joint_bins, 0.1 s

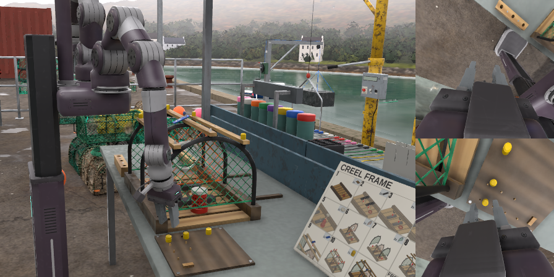R joints 79 48 66 59 49 17 -160, 163 -466 78, 20 13 -97, 54 -84 0, 36. L joints 95 -12 31 112 0 48 -80, 36 469 470, 0 1 -100, 25 -97 -1, 40. Torso joints 889. Base. Camera -241 -1592 591, 41 88 -21, 91 -42 2

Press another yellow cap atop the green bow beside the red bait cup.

128 133 133 116 123 130 133 98 128 129 125 129 128 129 128 109 126 128 128 128
